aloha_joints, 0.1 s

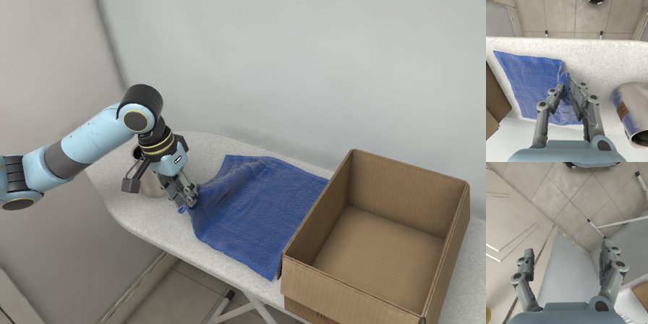R joints 30 0 86 0 -115 0, 516 -241 926, 0 0 -100, 0 100 0, 104. L joints 11 31 114 37 -110 58, 427 352 964, 18 -6 -98, -67 72 -16, 7. Torso joints 530. Camera 463 -265 1568, 11 75 -65, 97 -21 -9
[0.192, 0.542, 1.995, 0.644, -1.917, 1.015, 0.06, 0.519, -0.001, 1.507, -0.002, -2.011, 0.000, 1.00, 0.530]

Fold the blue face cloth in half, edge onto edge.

[0.260, 0.402, 2.010, 0.500, -1.942, 0.961, 0.05, 0.518, 0.000, 1.507, 0.000, -2.011, 0.000, 1.00, 0.530]
